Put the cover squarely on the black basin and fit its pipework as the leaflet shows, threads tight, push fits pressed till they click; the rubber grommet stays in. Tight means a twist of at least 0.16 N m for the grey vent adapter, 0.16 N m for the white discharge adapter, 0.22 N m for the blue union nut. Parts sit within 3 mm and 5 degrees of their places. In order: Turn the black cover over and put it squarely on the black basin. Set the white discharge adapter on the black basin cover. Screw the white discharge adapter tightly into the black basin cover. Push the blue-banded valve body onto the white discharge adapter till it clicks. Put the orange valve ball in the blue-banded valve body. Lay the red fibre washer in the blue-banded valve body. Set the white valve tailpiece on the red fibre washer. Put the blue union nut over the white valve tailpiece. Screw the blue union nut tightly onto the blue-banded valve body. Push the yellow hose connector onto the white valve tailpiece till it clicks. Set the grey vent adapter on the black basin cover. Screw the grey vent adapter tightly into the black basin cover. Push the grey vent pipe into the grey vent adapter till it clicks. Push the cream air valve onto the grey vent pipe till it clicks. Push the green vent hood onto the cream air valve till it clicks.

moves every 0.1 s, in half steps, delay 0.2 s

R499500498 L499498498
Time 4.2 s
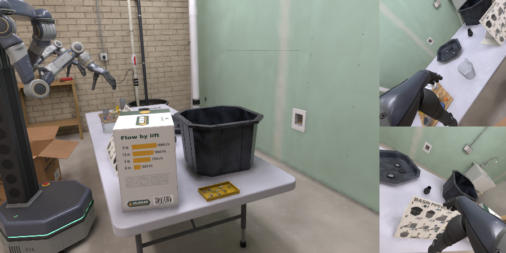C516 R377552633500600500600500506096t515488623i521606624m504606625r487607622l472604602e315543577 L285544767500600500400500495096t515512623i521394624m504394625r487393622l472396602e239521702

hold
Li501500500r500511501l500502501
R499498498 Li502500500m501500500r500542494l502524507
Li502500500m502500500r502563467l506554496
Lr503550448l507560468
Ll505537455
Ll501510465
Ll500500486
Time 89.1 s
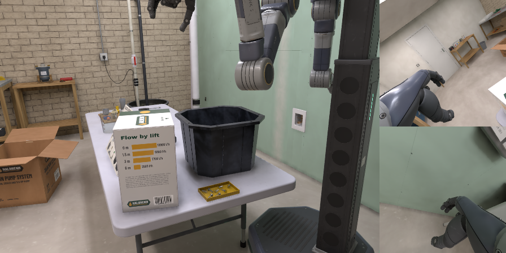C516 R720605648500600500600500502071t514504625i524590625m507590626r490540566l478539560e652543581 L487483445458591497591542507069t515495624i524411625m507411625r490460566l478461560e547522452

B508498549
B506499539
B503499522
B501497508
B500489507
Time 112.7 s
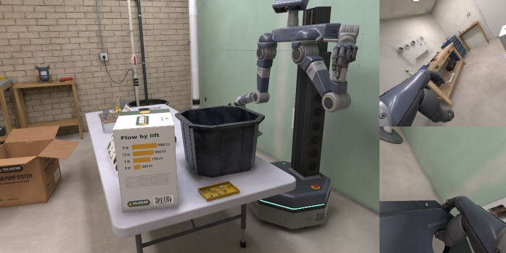C516 R605662819500600500556500583039t517523623i525577625m509577625r490543556l478542551e618590726 L636528512479590463545543578069t515495624i524411625m507411625r490460566l478461560e665568564

R500484500e498484504 L503488501e499488503
Re499494503 L502494499
hold
hold
hold
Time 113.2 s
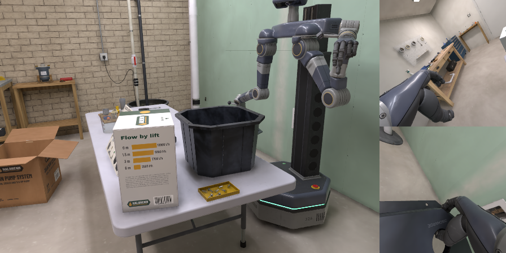C516 R605659819500600500556500583039t517523623i525577625m509577625r490543556l478542551e617584727 L636524512479591463545543578069t515495624i524411625m507411625r490460566l478461560e665564565

R502492499 L502496499
R502480499e501484502 L502486499e500484500
R500464500e501468502 L502470499e498468501
R501450502e501460502 L503456501e501456497
R501448502490500506500e500460500 L503452501e503454493
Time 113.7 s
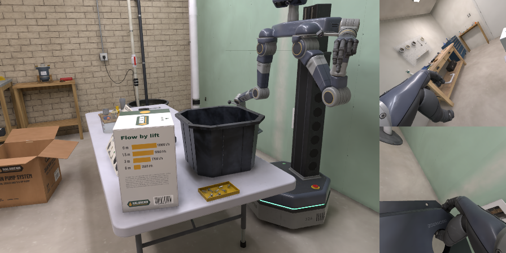C516 R605656819500600500556499583039t517523623i525577625m509577625r490543556l478542551e618583727 L636522512479591463545542578069t515495624i524411625m507411625r490460566l478461560e665562565

R500454500e498462501 L502458499e501458497
R500456500e498462501 L502462499e500462500
R500460500e499462503 L502466499e499464503
R502472499e499462506 L503476498e498474511
Re497478507 Le498490511
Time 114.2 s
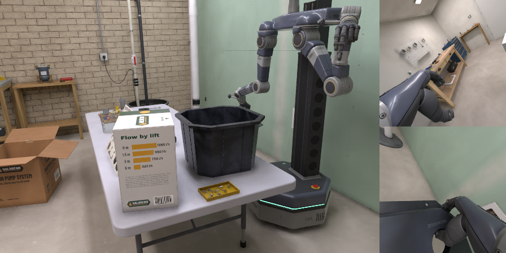C516 R605644819500600500556500583039t517523623i525577625m509577625r490543556l478542551e618573726 L636510512479591463545542578069t515495624i524411625m507411625r490460566l478461560e665550564

R501496502
hold
hold
hold
R488480496493496504500 L491506508501510497500t500502500i499497500m500497500
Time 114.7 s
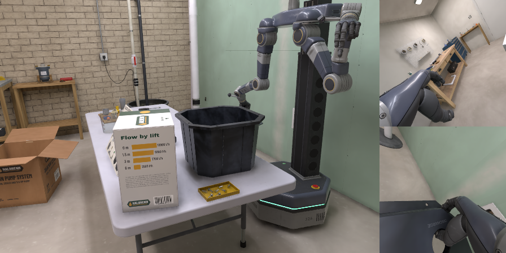C516 R605643819500600500556501583039t517523623i525577625m509576625r490543556l478542551e617568727 L636508512479591463545543578069t515495624i524411625m507411625r490460566l478461560e665547565

R471464495493488504500 L479510518500518496500
R451444493492480505500 L473514522501524494500
R438430492492474505500 L472516523501526494500
R430420490492470505500 L471516525500526493500
R429420488492470505500 L471516525500526493500
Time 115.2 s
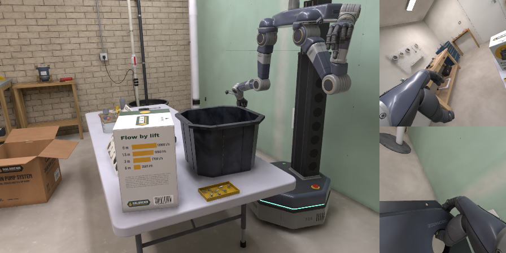C516 R596634818500600500546500589039t517523623i525577625m509576625r490543556l478542551e618568725 L631511516477591466558540571073t515497624i523409625m507409625r490460566l478461560e664548566

R426420488492468505500 L471514525500528493500
R425422483490468504500 L468514525501528494500
R424424477490468504500 L468516525501526494500
R423426473490468504500 L471516525500526493500
R424428470492466503500 L471516525500528493500
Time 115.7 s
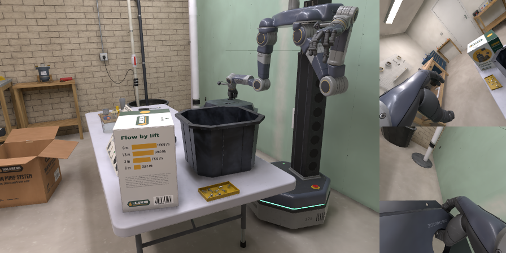C516 R576614814500600500518500598039t517523623i525577625m509576625r490543556l478542551e618568724 L622515524476593473577536553073t515497624i523409625m507408625r490460566l478461560e662550567

R423432468492466503500 L471516525501526494500
R423434464492466503500 L471516525501526494500
R424436458491464501500e482492528 L470514524500528493500
R426438455491464501500e479492530 L470514524500526493500
R427442452491466501500e473492529 L471516525501526494500
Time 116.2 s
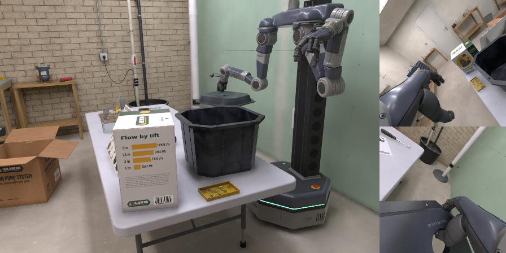C516 R553596805499600501484498599039t517523623i525577625m509576625r490543556l478542551e615568727 L613520531476595479590530532073t515497624i523409625m507408625r490460566l478461560e659551568

R425446446490464499500e469490529 L471516525503526493500
R427448442492464498500e467488530 L471514525500526493500
R430450435492464498500e466488529 L471514525500528493500e495498496
R433452431492464498500t505546479m496470486e462486526 L471516525501526494500e504496495
R435456428493462497500e459484526 L470516524501526494500e508494495
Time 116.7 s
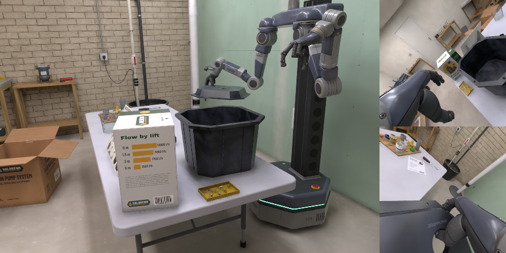C516 R532582790498600502451497587039t517523623i525577625m509576625r490543556l478542551e610566732 L604524539478597485597523508073t515497624i523409625m507408625r490460566l478461560e656551567

R438458425493462497500e458482524 L470514524501526494500e502494492
R441460422493464497500i498471491m501472488e455482522 L471514525500526493500e501492490
R443464418492464495500e454480520 L469516527500528493500e505490490
R448466415494462494500t502547479i499470491m502473489 L469516527501528494500e509486487
R453468411495462496500 L471514525501526494500e506486487
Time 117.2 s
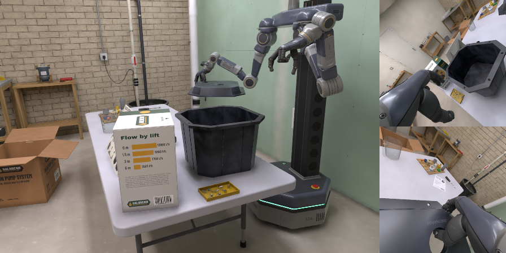C516 R514572769496600502423496564039t519522624i523578625m503575624r490543556l478542551e602563736 L595529546483598491597516483073t515497624i523409625m507408625r490460566l478461560e657550565

R458472408495462496500t501547479 L471514525501526494500e496486486
R460474407494462494500 L469514527501526494500e494484483
R462476403496464493500 L469514527498526494500e499480479
R468478402497464492500 L469516527498526494500e499476477
R476480399498462494500 L468516525501526494500e497474476
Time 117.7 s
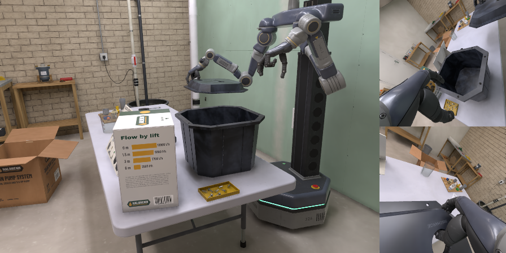C516 R501565743494600502405494532039t515522624i525577625m504576624r490543556l478542551e594560737 L586533554487599496590510458073t515497624i523409625m507408625r490460566l478461560e657546561

R482482398498462494500 L469514527501526494500e493470474
R486484395497464492500 L469514527501526494500e488470474
R488484399497464492500 L469514527501526494500e476476477
R494486397500462493500t501547479i497471492 L469514527500528493500
R497488395500462493500 L471514528500526493500
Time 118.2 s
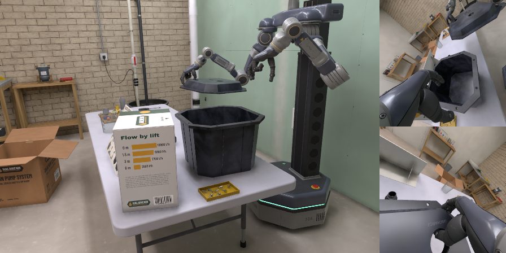C516 R494562714492600501400492498039t517522624i524577625m504575624r490543556l478542551e586557735 L577538561493600498577504437073t515497624i523409625m507408625r490460566l478461560e656538554

R503488396500462493500 L472514527501526494500
R508490398503462493500 L473514524500524496500
R513492397503462493500 L480510520500518496500
R517490397502462492500t499547478i498471491 L489506512501512497500
R523490398503464493500 L497502507
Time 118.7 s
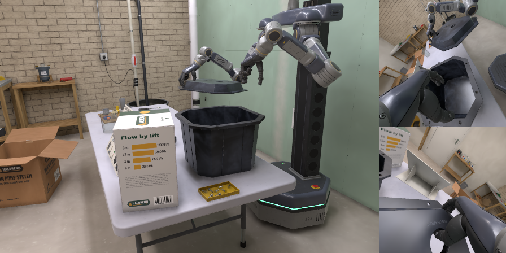C516 R494560684491600499407491463039t518522624i524577625m504575624r490543556l478542551e579554729 L568542568499600499560500420073t515497624i523409625m507408625r490460566l478461560e645534551

R528492399503464493500
R532494401505462492500
R535494402506462494500
R535494409506466494500
R529492420506470494500e454456461 L501498502
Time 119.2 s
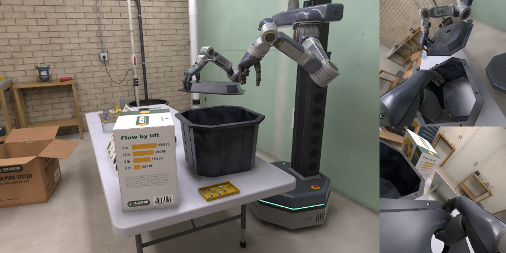C516 R501560655490599497425490434039t516522624i524577625m504575624r490543556l478542551e574551722 L567543569500600500557500418073t515497624i523409625m507408625r490460566l478461560e643534550

R523494443506478494500e459460469
R516494466506488494500e470470472
R510496486e478478476
R504494500505498497500t507546479e479478482
Re480478484
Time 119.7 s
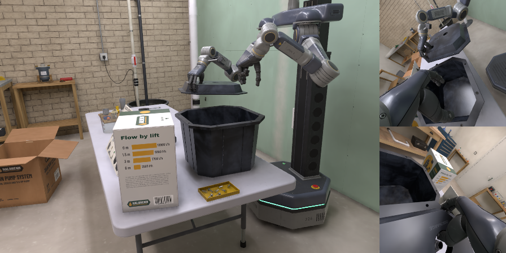C516 R507559638491599495441491420039t511523623i525576625m505576624r490543556l478542551e569547716 L567543569500600500557500418073t515497624i523409625m507408625r490460566l478461560e643534550

R503494505512500492500
R503494505515502490500
hold
R503494501512500492500
R502494503512500492500
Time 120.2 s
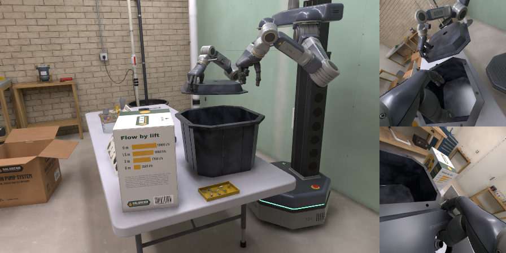C516 R507559638493600498441494420039t512522623i525576625m505576624r490543556l478542551e568545715 L567543569500600500557500418073t515497624i523409625m507408625r490460566l478461560e643533550

R502494503512500492500t507547479
hold
hold
hold
R504494502508500495500
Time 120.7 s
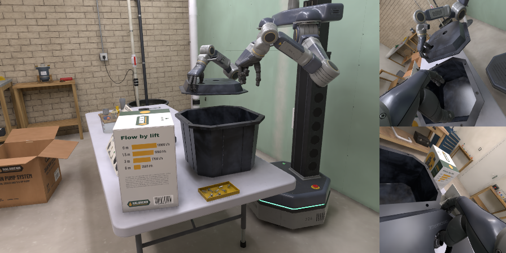C516 R507559638494600501441497420039t512522623i525576625m505576624r490543556l478542551e567544714 L567543569500600500557500418073t515497624i523409625m507408625r490460566l478461560e643533550

hold
L504496502
R502494503
Rt508547479i496471491
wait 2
B501504502
B504512507
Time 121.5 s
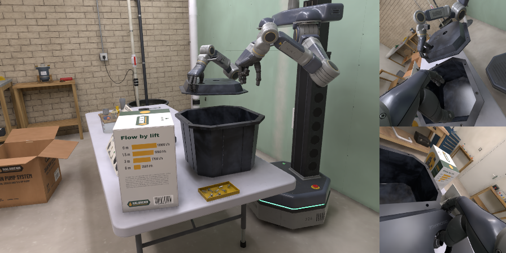C516 R507559638494600501441497419039t513522624i524577625m504576624r490543556l478542551e567544714 L567543569500600500557500418073t515497624i523409625m507408625r490460566l478461560e643533550

R503494498510500494500 B509524515
R503496493 B513536522
Rt503548478m502473489 B516546528
B518553532
B520557535
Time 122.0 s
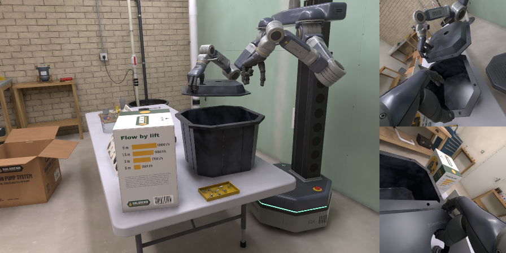C516 R507559623494600501444497417039t517522624i523577624m504575624r490543556l478542551e563544700 L570542556500600499560499420073t515497624i523409625m507408625r490460566l478461560e646533540

R505492504507500493500t502548478 B520557535
B518554533
B516548529
R503494508 B514540525
R501492509 B511529519
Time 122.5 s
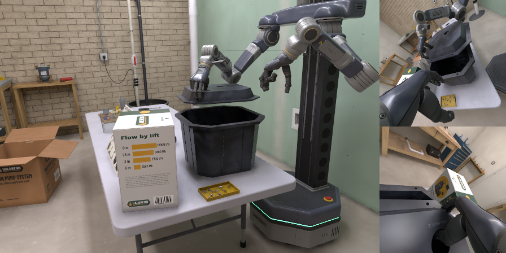C516 R512560571495600500455498411040t517522624i525577624m507576624r490543556l478542551e558544656 L583543513500600500570500429073t515497624i523409625m507408625r490460566l478461560e661533508

B506517511
hold
R502494511
hold
hold
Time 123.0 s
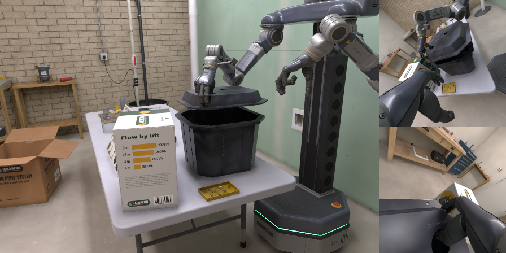C516 R516559548495600500460497408040t517522624i525577624m507576624r490543556l478542551e557544636 L591543494500600500574500433073t515497624i523409625m507408625r490460566l478461560e669533494

Rt501548478
R503494498511498495500
hold
hold
hold
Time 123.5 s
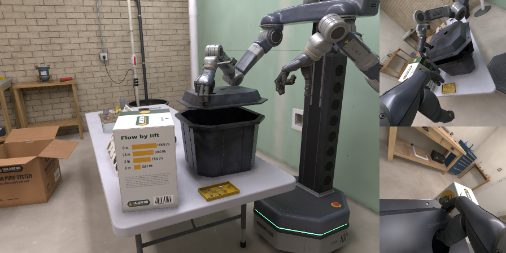C516 R516559548495600500460497408040t516522624i525577624m507576624r490543556l478542551e557544636 L591543495500600500574500433073t515497624i523409625m507408625r490460566l478461560e669533494

hold
R501506502
R498518501512498497500
R497524502513496499500
R497524502512496500500
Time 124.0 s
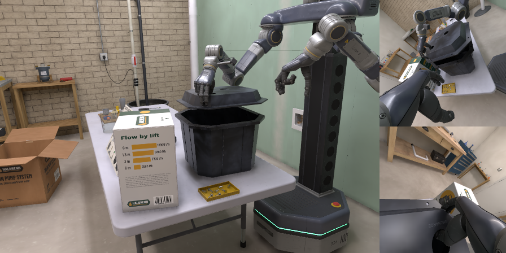C516 R516560548495600500460498408039t516522624i525577624m507576624r490543556l478542551e557544636 L591543495500600500574500433073t515497624i523409625m507408625r490460566l478461560e669533494

R498522504512496500500
R499520503t507546479
R502518503
R502516503
R501514502509500499500
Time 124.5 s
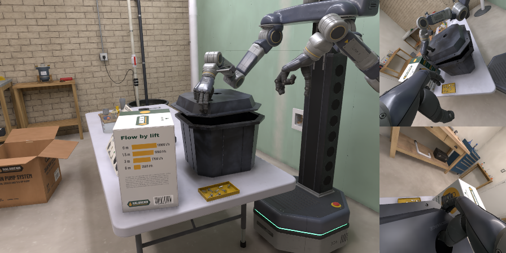C516 R515568549493600503463500407039t512523623i525576624m508576624r490543556l478542551e559546636 L591543495500600500574500433073t515497624i523409625m507408625r490460566l478461560e669533494

R501512502
R502506503
hold
hold
hold
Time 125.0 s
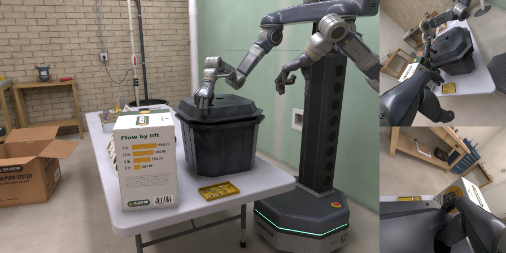C516 R515573548492600503463499407039t514522624i525576624m508576624r490543556l478542551e561548637 L591543495500600500574500433073t515497624i523409625m507408625r490460566l478461560e669533494

hold
Rt506547479
hold
R503492505
hold
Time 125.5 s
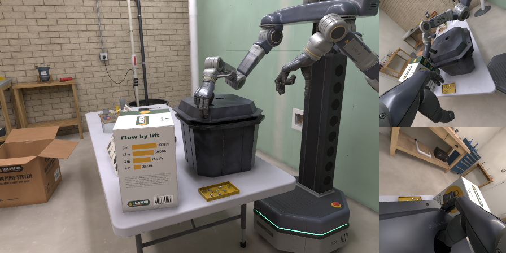C516 R515573549492600503463499407039t514522624i525576624m508576624r490543556l478542551e561548637 L591543495500600500574500433073t515497624i523409625m507408625r490460566l478461560e669533494

hold
hold
R504498502510502496500
R504502502
R504502500507502496500
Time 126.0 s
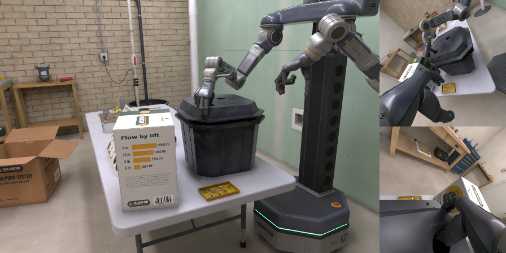C516 R515573549492600503463499407039t516522624i525577624m508576624r490543556l478542551e561548637 L591543495500600500574500433073t515497624i523409625m507408625r490460566l478461560e669533494

R503500501507502496500
R504500502507502496500
R504500502
R504498502
R502496503510502496500
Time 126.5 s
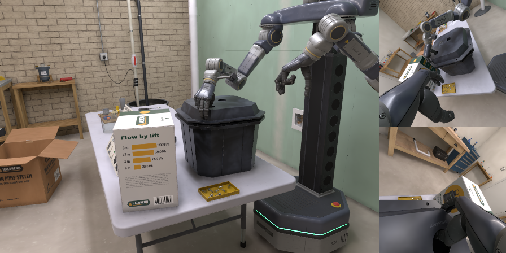C516 R515575548493600502461499408039t516522624i525577624m508576624r490543556l478542551e562549637 L591543495500600500574500433073t515497624i523409625m507408625r490460566l478461560e669533494

hold
R501494502
hold
hold
R501494502507498496500
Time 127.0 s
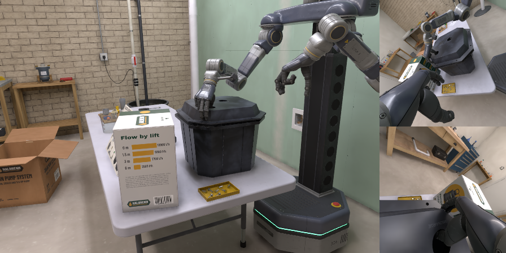C516 R516576548493600502460499408039t516522624i525577624m508576624r490543556l478542551e562549637 L591543495500600500574500433073t515497624i523409625m507408625r490460566l478461560e669533494

R499496503
R498496504
R499496503508498495500
hold
hold
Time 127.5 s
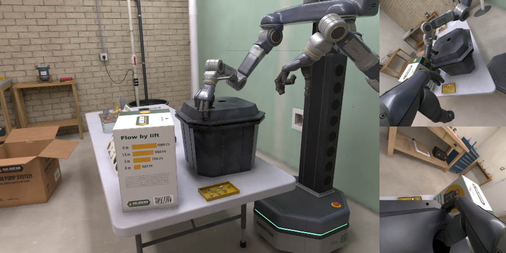C516 R515576548493600501461499408039t516522624i525577624m508576624r490543556l478542551e562549637 L591543495500600500574500433073t515497624i523409625m507408625r490460566l478461560e669533494

hold
hold
hold
R502496503
R502498503509502499500
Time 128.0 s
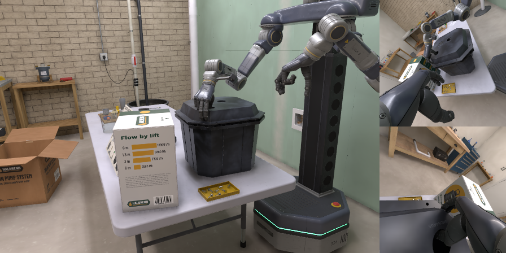C516 R515576548494600501461499408039t516522624i525577624m508576624r490543556l478542551e562549637 L591543495500600500574500433073t515497624i523409625m507408625r490460566l478461560e669533494

R502502503
R502504503
R502504503510500496500
R502504503
hold
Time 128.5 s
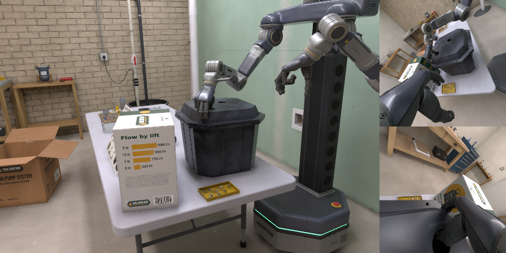C516 R515577548493600502460498408039t516522624i525577624m508576624r490543556l478542551e563549638 L591543495500600500574500433073t515497624i523409625m507408625r490460566l478461560e669533494

hold
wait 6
R501496502508498497500
hold
hold
hold
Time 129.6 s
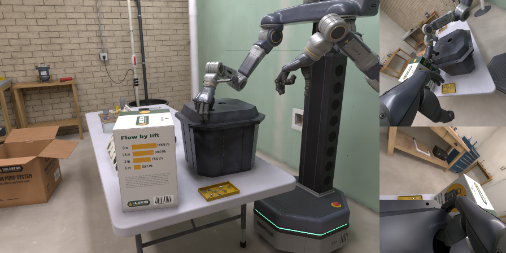C516 R515579548492600502461499408039t516522624i525577624m508576624r490543556l478542551e563550638 L591543495500600500574500433073t515497624i523409625m507408625r490460566l478461560e669533494

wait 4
R502496503510498496500
hold
R504496502508498497500
hold
R502494503510498496500
R502494503510496496500
